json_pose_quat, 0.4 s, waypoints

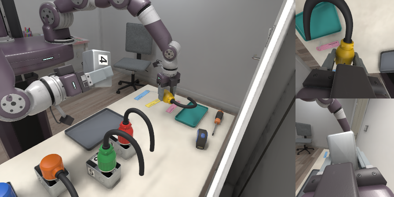R 479 53 319, 6 100 5, 93 -8 36, 65. L 531 400 119, -4 13 -99, -46 -89 -10, 55. Camera 850 -260 512, -47 73 -50, 82 57 7
{"right": {"position": [0.479, 0.053, 0.319], "rotation": [0.391, -0.408, -0.555, -0.611], "gripper": 0.065}, "left": {"position": [0.531, 0.400, 0.119], "rotation": [0.057, -0.970, 0.233, 0.033], "gripper": 0.055}}

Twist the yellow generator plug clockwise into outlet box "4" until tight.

{"right": {"position": [0.482, 0.061, 0.341], "rotation": [0.418, -0.441, -0.439, -0.662], "gripper": 0.055}, "left": {"position": [0.539, 0.375, 0.232], "rotation": [0.155, -0.975, 0.113, -0.108], "gripper": 0.045}}
